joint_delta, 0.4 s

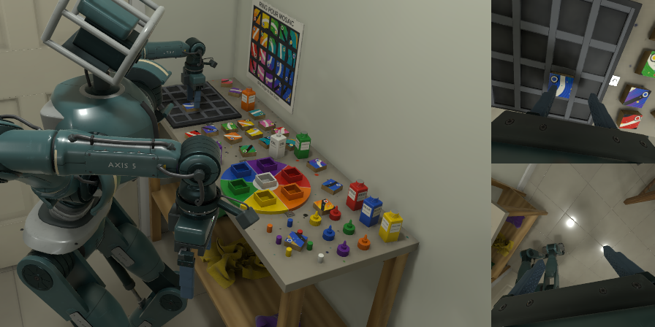R joints 1 130 6 102 131 -88 13, 361 -411 301, 0 0 -100, 0 -100 0, 110. L joints 93 131 -96 90 -93 86 -5, 71 690 61, -1 1 -100, 59 -81 -2, 60. Torso joints 327. Base. Camera 513 -1056 923, -11 84 -53, 98 17 7

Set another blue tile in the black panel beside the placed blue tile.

R500502503495503495498500 L490491518686504521702500 T496 B500500500
